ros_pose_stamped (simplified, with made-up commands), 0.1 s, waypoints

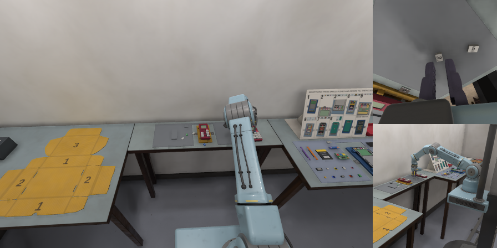R 719 -147 836, 0 0 -100, -62 -78 0, 15. Camera 22 181 1536, 73 -4 -68, -5 -100 0
pose: {position: {x: 0.7194, y: -0.1472, z: 0.8357}, orientation: {x: -0.945, y: 0.328, z: 0.001, w: 0.002}}
gripper: {position: 0.0151}

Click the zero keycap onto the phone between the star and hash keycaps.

pose: {position: {x: 0.7200, y: -0.1477, z: 0.8196}, orientation: {x: -0.947, y: 0.320, z: 0.001, w: 0.002}}
